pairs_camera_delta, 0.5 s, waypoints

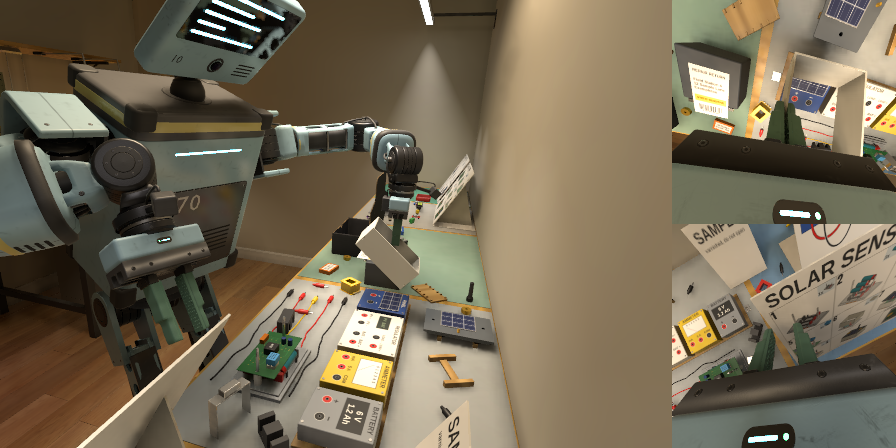R -183 126 466, 40 91 -9, -55 16 -82, 27. L 157 43 1002, -7 96 29, -22 27 -94, 2. Base. Camera 505, 5 -96 -29

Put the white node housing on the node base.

R: position x=+0 y=+0 z=+0 | L: position x=-75 y=+26 z=-100 rotation rx=-15.6 ry=+28.3 rz=+7.9 grip=-2
